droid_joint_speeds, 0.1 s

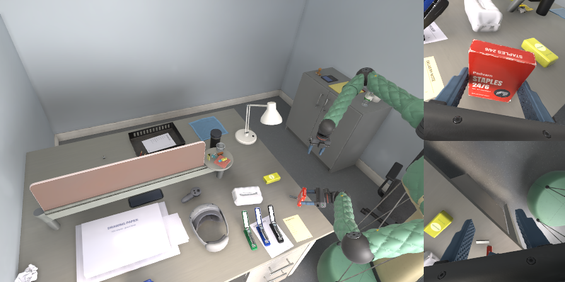R joints 86 79 -108 132 73 -74 -32, 517 -398 222, 1 0 -100, -100 4 -1, 62. L joints 69 10 -125 111 -9 -90 -62, 594 -151 75, 89 -21 -41, -23 -97 1, 70. Torso joints 794. Base. Camera 1188 807 1345, -1 -74 -68, -100 -5 7

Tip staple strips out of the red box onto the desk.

[0.01, 0.00, 0.01, 0.00, 0.01, -0.01, 0.00, 0.44, -0.02, -0.04, -0.12, -0.02, -0.27, -0.17, 0.09, 0.41, -0.006, 0.000, 0.000, 0.00]
